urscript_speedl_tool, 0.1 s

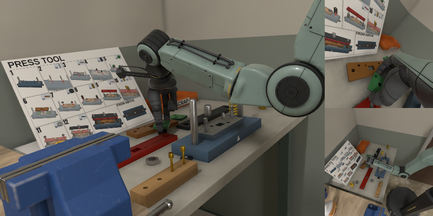R -24 265 885, 1 100 0, 12 0 99, 57, tips 20 18 149, 30 94 150, 8 94 150, -13 48 80. Base. Camera 306, -2 24 97, 100 8 0

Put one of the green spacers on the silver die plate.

speedl(in_tool([0.000, 0.000, 0.000, 0.00, 0.00, 0.00]), a=5)
rq_move(134)
set_thumb([0.000, 0.000, 0.000])
set_index([0.000, -0.010, 0.000])
set_middle([-0.010, 0.041, 0.000])
set_ring([0.000, 0.000, 0.000])
set_base([0.000, 0.000, 0.00])
